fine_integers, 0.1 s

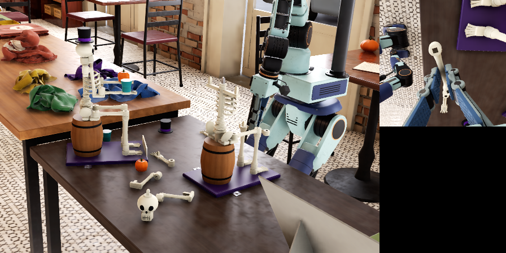R 375 175 113, 5 -17 -98, 95 30 0, 13. Base. Camera 1569 1392 741, -56 -75 -36, -81 59 4
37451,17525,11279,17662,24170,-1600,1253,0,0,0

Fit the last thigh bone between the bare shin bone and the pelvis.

39177,19592,14178,13746,26531,-1311,1079,7,4,-1
